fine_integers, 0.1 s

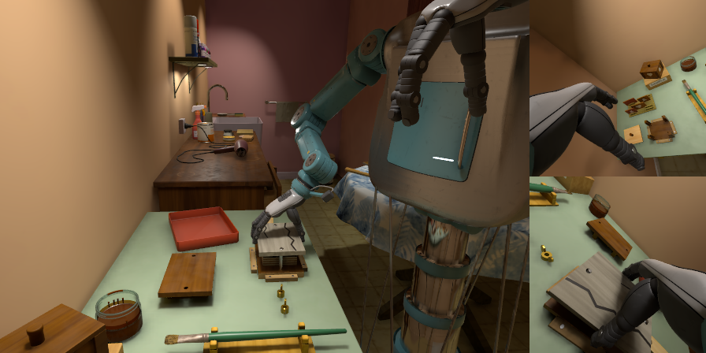R 338 -242 866, 0 0 -100, 92 -39 0, 96, tips 15 -13 122, 21 112 120, 4 110 124. L 445 247 1254, 0 0 -100, -100 0 0, 96, tips 15 12 123, 21 -106 124, 4 -106 125. Base. Camera 766 469 1279, -46 -85 -28, -88 47 1
33769,-24216,86631,-26149,-17392,8,9600,1531,-1347,12166,2114,11195,12006,405,10999,12445,44470,24669,125370,22199,-22201,-25,9600,1523,1200,12310,2116,-10567,12423,411,-10621,12529,0,0,0

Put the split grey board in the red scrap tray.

33826,-24137,87951,-26167,-17380,10,9453,1584,560,12505,2102,9923,12406,413,9739,12632,44435,24667,125343,22199,-22201,-26,9600,1522,1200,12309,2116,-10567,12423,410,-10621,12529,5,-7,0
